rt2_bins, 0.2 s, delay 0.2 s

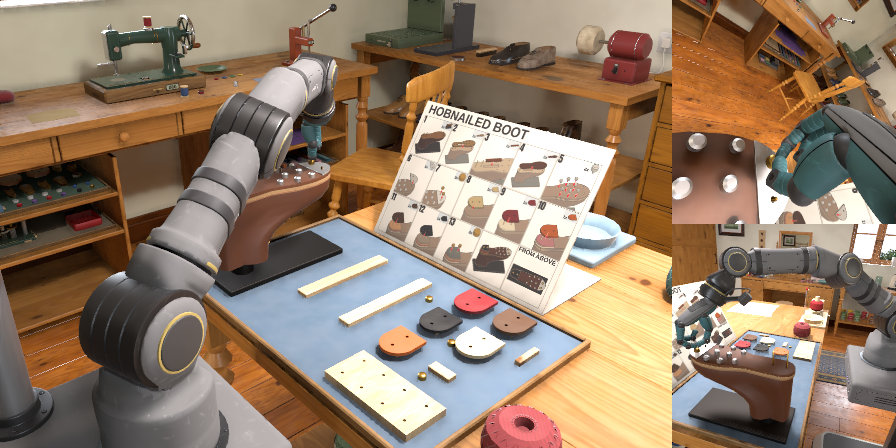R 569 362 193, 0 -1 -100, 65 76 0, 0, tips 15 33 91, 16 43 92, 5 37 62. Base. Camera -140 -553 609, 58 69 -43, 76 -64 -1

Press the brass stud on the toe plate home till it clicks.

0 128 128 124 128 128 128 253 128 129 127 128 127 127 128 128 126 128 128 128
